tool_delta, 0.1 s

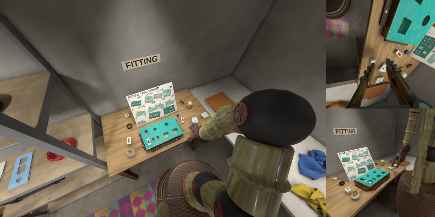R 247 805 393, 8 83 55, -67 -36 64, 36. Base. Camera 906, 0 80 60, 100 0 0

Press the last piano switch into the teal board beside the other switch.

R465476514505495512500 B500500500
